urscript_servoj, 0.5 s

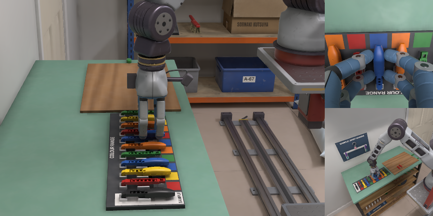R joints -35 44 103 0 32 -55, 731 320 40, 0 0 -100, 0 100 0, 14, tips 18 -15 146, 18 15 147, -18 15 146, -18 -14 146. Torso joints 434. Base. Camera 798 1325 511, -8 -92 -38, -100 8 2
servoj([-0.6081, 0.7741, 1.8057, 0.0033, 0.5587, -0.9649])
rq_move(226)
set_thumb([0.018, -0.015, 0.146])
set_index([0.018, 0.015, 0.147])
set_middle([-0.018, 0.015, 0.146])
set_ring([-0.018, -0.014, 0.146])
set_torso([0.434])
set_base([0.000, 0.000, 0.0000])

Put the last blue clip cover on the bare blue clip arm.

servoj([-0.6081, 0.7951, 1.8043, 0.0034, 0.5392, -0.9650])
rq_move(225)
set_thumb([0.018, -0.016, 0.146])
set_index([0.018, 0.016, 0.146])
set_middle([-0.018, 0.016, 0.146])
set_ring([-0.018, -0.016, 0.146])
set_base([0.000, 0.000, 0.0003])
